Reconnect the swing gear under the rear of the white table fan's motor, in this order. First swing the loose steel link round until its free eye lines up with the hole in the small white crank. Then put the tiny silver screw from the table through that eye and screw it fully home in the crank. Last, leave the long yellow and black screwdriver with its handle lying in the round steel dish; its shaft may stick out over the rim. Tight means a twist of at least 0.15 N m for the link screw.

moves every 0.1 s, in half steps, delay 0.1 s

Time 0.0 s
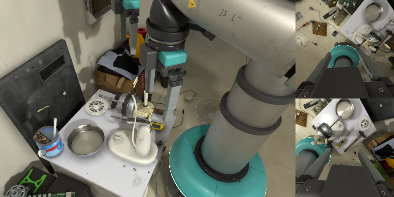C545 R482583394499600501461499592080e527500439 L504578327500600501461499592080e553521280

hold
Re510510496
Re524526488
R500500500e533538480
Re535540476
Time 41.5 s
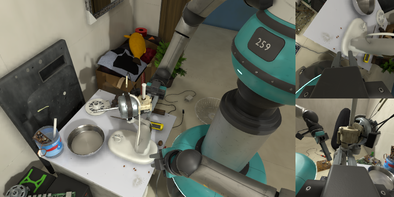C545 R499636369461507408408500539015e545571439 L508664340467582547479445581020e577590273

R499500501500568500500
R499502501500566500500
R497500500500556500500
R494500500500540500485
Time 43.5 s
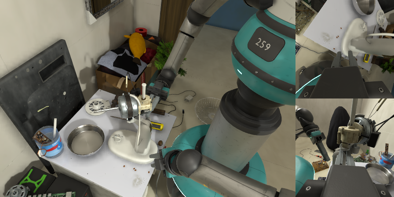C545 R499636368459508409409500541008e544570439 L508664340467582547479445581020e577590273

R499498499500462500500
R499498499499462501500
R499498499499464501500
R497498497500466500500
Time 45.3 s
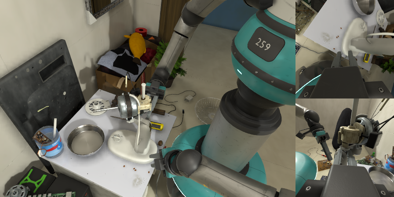C545 R499636368464506407407500536015e544571438 L508664340467582547479445581020e577590273

R497500503500564500500e604514471
R498500504499562499500
R497500500499550499500
R496498498501536499485
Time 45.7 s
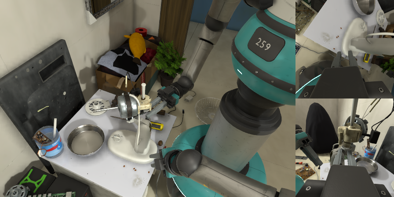C545 R498636369425507434434500575015e566574433 L508664340467582547479445581020e577590273

R496498498500520500500
hold
hold
R500500500500496500500
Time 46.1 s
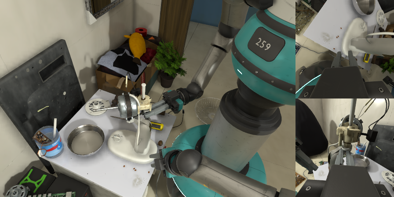C545 R498636369415507448448500585008e575576427 L508664340467582547479445581020e577590273

R501500499500484500500
R502500496500472500500
R503500497500466500500
R501500499500464500500
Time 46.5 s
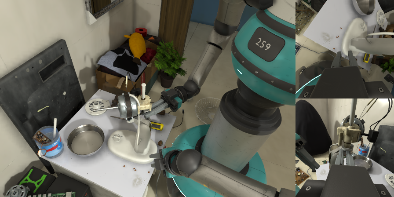C545 R498636368421507439439500579008e569575431 L508664340467582547479445581020e577590273

R500500500500464500500
R500500500500464500500
R500500500501464501500
R500500500500466500500
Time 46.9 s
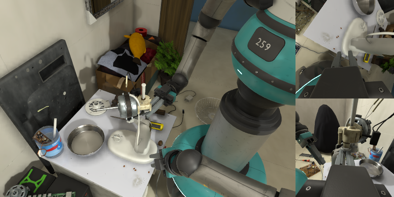C545 R498636368441507420420500559008e555572437 L508664340467582547479445581020e577590273

R500500500500466500500
R500500500500466500500
R500500500500466500500
R500500500500464500500
